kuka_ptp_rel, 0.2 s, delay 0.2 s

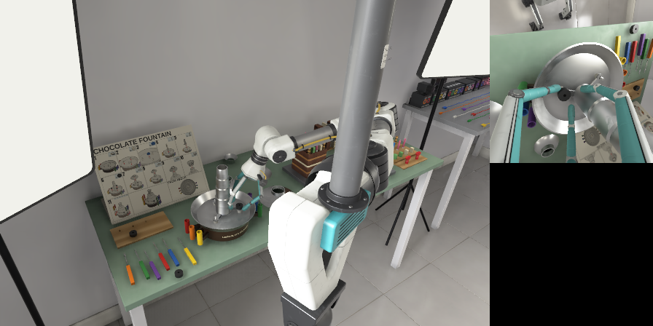R joints 77 77 -96 134 68 -56 26, 480 -251 100, 26 28 -92, 77 52 37, 46, tips 0 -32 200, 24 14 200, -24 14 200. Torso joints 390. Base. Camera -228 484 907, 57 -63 -52, -74 -67 1

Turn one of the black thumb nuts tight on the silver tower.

PTP_REL {A1 0.51, A2 -0.10, A3 0.49, A4 -2.74, A5 2.77, A6 0.57, A7 -19.68}
GRIP(42.6)
SET_thumb({thumb_x 0.0, thumb_y -1.5, thumb_z -0.2})
